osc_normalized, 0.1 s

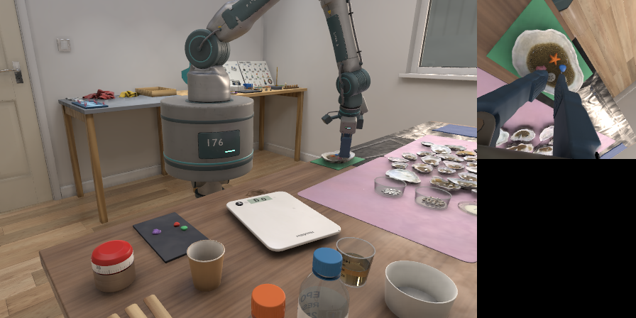R 277 416 34, -23 16 -96, -76 58 28, 16. Base. Camera 1151 -275 346, -90 31 -31, 33 94 0

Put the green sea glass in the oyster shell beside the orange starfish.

[0.000, 0.000, 0.000, 0.000, 0.000, 0.000, 0.63, 0.000, 0.000, 0.000]
